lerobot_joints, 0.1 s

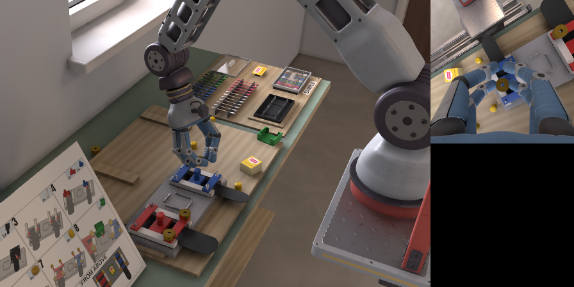R joints 5 46 108 5 54 -70, 674 -16 107, -45 11 -88, 46 88 -12, 4, tips 18 -12 145, 18 9 144, -18 18 146, -18 -18 147. Torso joints 462. Camera 245 1003 899, 30 -77 -56, -91 -40 6
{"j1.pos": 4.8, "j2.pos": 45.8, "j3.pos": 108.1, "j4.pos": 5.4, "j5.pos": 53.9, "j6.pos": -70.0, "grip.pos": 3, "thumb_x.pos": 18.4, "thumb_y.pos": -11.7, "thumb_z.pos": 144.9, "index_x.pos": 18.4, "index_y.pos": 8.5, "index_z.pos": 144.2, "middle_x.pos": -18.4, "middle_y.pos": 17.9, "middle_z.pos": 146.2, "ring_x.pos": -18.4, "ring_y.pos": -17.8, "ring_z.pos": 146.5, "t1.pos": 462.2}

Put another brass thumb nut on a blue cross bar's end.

{"j1.pos": 1.4, "j2.pos": 47.8, "j3.pos": 108.9, "j4.pos": 5.5, "j5.pos": 57.0, "j6.pos": -82.5, "grip.pos": 0, "thumb_x.pos": 18.4, "thumb_y.pos": -3.0, "thumb_z.pos": 141.1, "index_x.pos": 18.4, "index_y.pos": -3.9, "index_z.pos": 138.4, "middle_x.pos": -18.4, "middle_y.pos": -1.8, "middle_z.pos": 138.2, "ring_x.pos": -18.4, "ring_y.pos": 2.0, "ring_z.pos": 138.5, "t1.pos": 462.2}
